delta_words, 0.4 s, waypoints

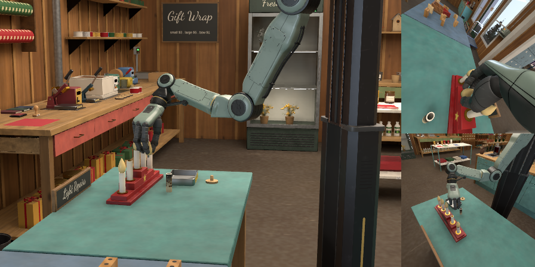R -189 397 1998, -4 100 -3, -60 -5 -80, 19, tips 20 36 149, 31 74 150, 8 74 150, -14 52 67. Camera 567, 0 17 99, 100 0 0

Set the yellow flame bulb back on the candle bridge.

R left 41 up 19 near 16 tipaway 2 ccw 17 tipright 1 close 15t500512497i499496498m500494497r500499500
